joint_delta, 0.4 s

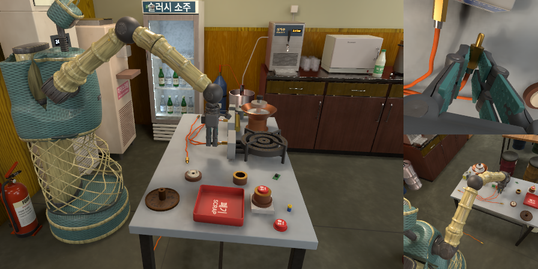R joints 129 10 -22 74 13 -56 -18, 854 -520 879, 0 0 -100, -19 -98 0, 15. Torso joints 508. Camera 749 -1650 1448, 5 90 -43, 100 -5 0

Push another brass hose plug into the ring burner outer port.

R479507510483500509492485
